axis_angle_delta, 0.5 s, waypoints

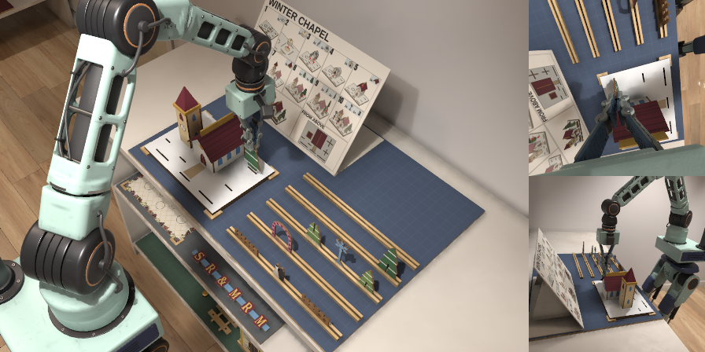R 531 156 949, 0 0 -100, -100 0 0, 3. Base. Camera -45 -543 1914, 42 48 -77, 75 -66 0

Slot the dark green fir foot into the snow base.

position: -0.1 -0.1 -1.1; gripper: 0.0
base: 0.0 0.0 0.0
